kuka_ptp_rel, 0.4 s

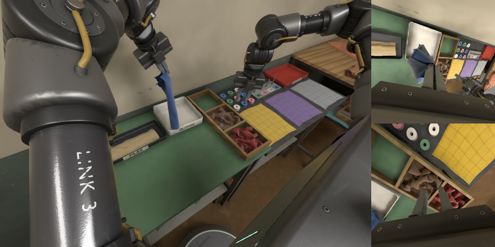R joints 123 52 -131 113 -70 13 11, 467 -401 147, 0 0 -100, -71 -71 0, 26. L joints 115 -10 -115 49 -51 47 -16, 636 -108 293, 4 -44 -90, -9 -89 44, 3. Torso joints 754. Base. Camera 161 175 615, 52 -43 -74, -60 -80 5

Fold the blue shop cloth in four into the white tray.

L: PTP_REL {A1 -2.52, A2 1.27, A3 2.00, A4 2.66, A5 2.08, A6 -6.75, A7 0.57}
L: GRIP(5.3)
